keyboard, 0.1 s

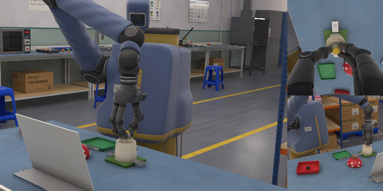R -47 394 1475, 0 100 -1, -73 0 -68, 14, tips 0 -18 175, 15 18 177, -15 18 177. Camera 1309, 1 17 99, 100 -3 0

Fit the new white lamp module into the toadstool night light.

> f2 s1 x14 thumb 0 2 -1 middle 0 1 1
